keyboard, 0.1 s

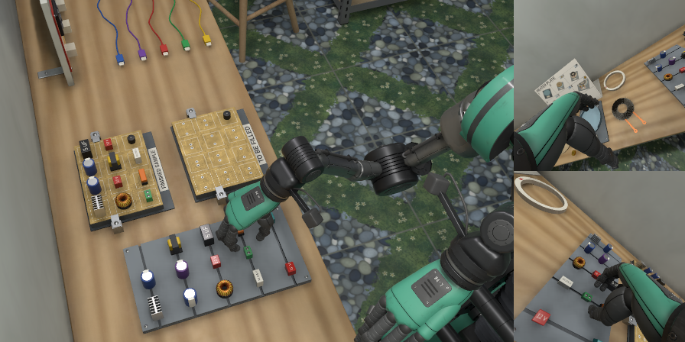R -12 1046 596, 0 100 1, -95 0 -32, 35, tips 15 22 124, 23 72 125, 6 72 125, -10 40 66, -22 39 59. L 201 826 341, 0 100 0, 87 0 49, 96, tips 15 12 123, 21 -106 124, 4 -106 125, -13 -107 122, -28 -104 102. Base. Camera 1104, 0 81 59, 100 -1 0

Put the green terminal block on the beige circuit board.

R> f2 s2
